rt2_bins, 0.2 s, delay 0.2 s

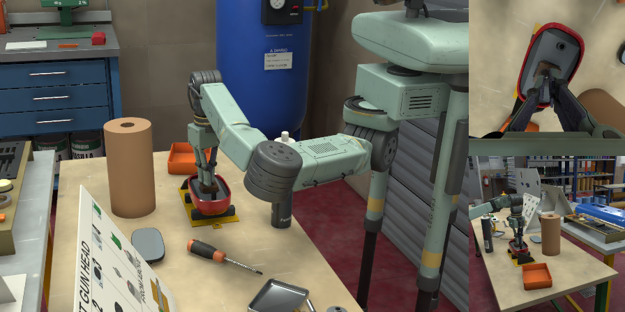R 589 -157 95, 0 0 -100, 91 41 0, 7. Base. Camera 829 1077 690, -22 -89 -39, -97 24 1

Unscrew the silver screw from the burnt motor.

0 128 128 127 128 128 150 242 128 128 128
